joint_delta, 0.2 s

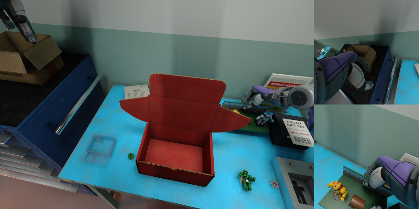R joints 26 57 -2 92 57 -50 21, 517 -428 96, 14 23 -96, 97 -24 9, 0, tips 14 40 124, 22 54 125, 4 53 125, -10 43 56. L joints 133 39 -101 68 80 -84 60, 630 285 371, -12 -8 -99, -84 -52 15, 34, tips 15 -22 124, 23 -71 126, 6 -71 125, -10 -40 66. Torso joints 468. Base. Head -8 47. Camera 148 -11 556, 68 -9 -73, -14 -99 0

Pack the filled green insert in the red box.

R562505479524488442534501t503526488i498486494m501488493r500500500 L500500500499500501499499t500500500i500500500m500500500r500500500 B500500500
